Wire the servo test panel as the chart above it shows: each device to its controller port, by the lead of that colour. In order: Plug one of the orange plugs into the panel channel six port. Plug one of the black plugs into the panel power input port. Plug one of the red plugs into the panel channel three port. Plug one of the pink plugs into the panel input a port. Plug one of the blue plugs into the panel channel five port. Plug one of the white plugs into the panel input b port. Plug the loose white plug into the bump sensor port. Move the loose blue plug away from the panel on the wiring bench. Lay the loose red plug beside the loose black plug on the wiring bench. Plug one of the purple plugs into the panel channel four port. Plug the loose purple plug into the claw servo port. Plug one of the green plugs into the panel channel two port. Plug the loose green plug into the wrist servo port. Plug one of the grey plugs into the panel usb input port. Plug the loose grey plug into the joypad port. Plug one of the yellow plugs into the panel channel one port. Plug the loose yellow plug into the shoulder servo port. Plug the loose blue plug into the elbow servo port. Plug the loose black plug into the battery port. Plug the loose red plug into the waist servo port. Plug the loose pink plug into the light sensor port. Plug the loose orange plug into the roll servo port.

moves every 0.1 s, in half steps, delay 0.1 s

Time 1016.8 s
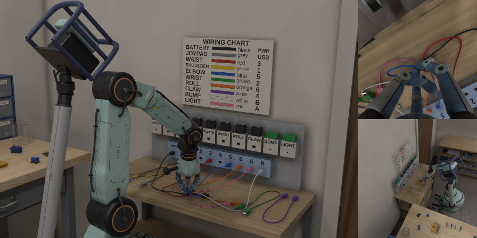C513 R510658627500595530501470595013t500528602i508502645m492501645e454554559

R478492516500506500500
R476490522500508500500
R473490525500510500500
R472492523500510500500t500500501
R472494523500510500500
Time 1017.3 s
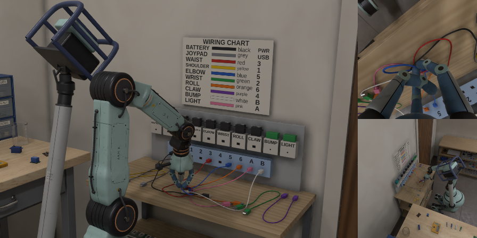C513 R503656632503595530509470595013t500528601i508502645m492501645e454554555

R472498523500512500500t500500502
R471500525500512500500
R471500525502510501500
R472500523502510501500t500500499
R475502523500510500500t500499498
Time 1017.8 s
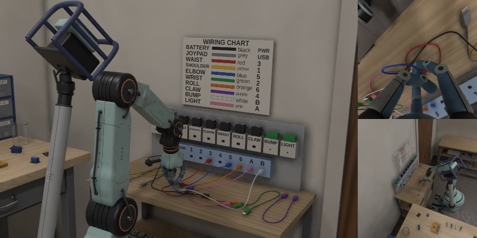C513 R495655639506595529519470594013t500528603i508502645m492501645e457554554

R477502520500508500500
R485500514500506500500t500500499
R492500506
Rt500500501
Rt500500501
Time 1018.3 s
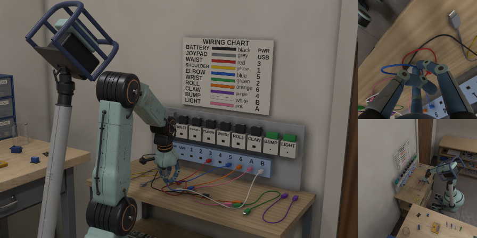C513 R492656642508595529523470593013t500528601i508502645m492501645e458554554

Rt500500502
hold
hold
Rt500500498
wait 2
R493502502499502502500
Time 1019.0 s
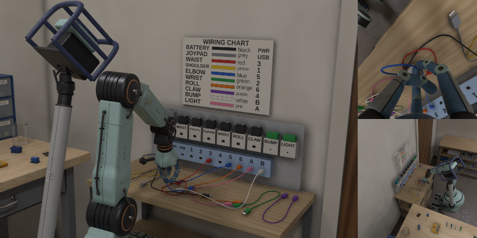C513 R492656642508595529523470593013t500528601i508502645m492501645e458554554

R489506504
R483512504t500500501
R478516504
R480522504t500500502
R487526502
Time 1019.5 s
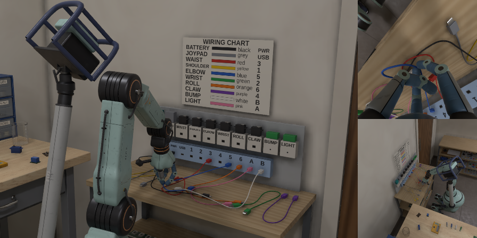C513 R488659643508596528524471593014t500528602i507503645m492502645e460554556

R492522501
R494516500t500500498
R496510499m508497496
hold
hold
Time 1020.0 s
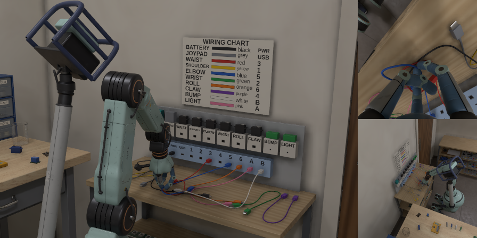C513 R487663644508596528524471592015t500528601i507504645m491504645e461554558

hold
Rt500500501
hold
Rt500500502
hold
Ri510505501m492506501
Rt500500498i509505500m492506500
Ri510505500m491506500
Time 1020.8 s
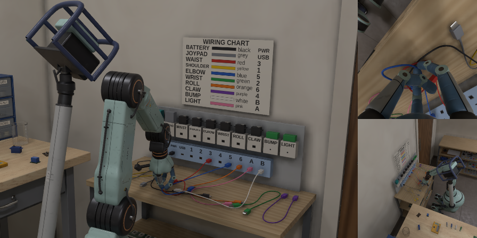C513 R487663644508596528524471593019t500528603i509506645m488506646e461554558

Ri511506501m491506500
Rm493504501
hold
Rt500500501i503502501
hold
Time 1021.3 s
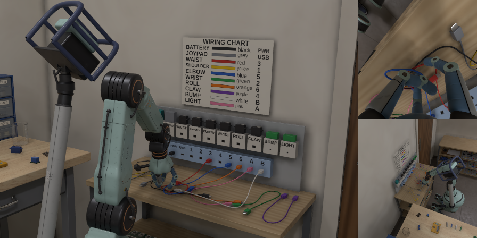C513 R487663644507596528524471593037t500528600i521512646m477513646e461554558

Rt500500502
hold
hold
R500486500
R502472501
R509458502500496500500
